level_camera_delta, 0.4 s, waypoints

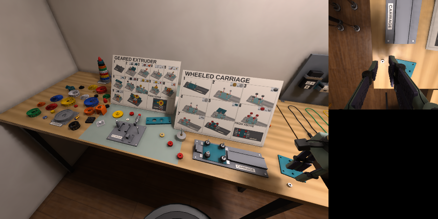R 438 422 180, -1 100 1, 26 0 96, 25. Base. Camera 521, 0 65 76, 100 0 0

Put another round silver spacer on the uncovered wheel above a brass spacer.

R520552493500500499500 B500500500
